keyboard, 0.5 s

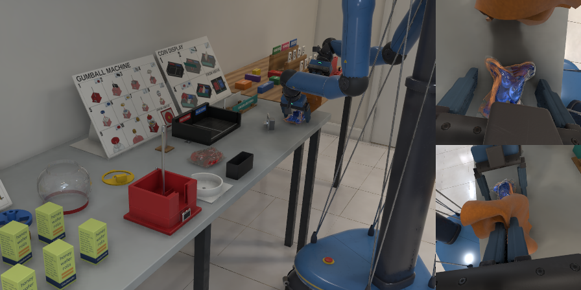R 430 604 2120, -42 65 -63, -83 0 55, 7. L 361 707 2008, 28 84 46, 85 0 -52, 88. Base. Camera 1508, 1 39 92, 100 -4 0

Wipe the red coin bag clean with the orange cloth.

R> x3 L> a10 r34 s15
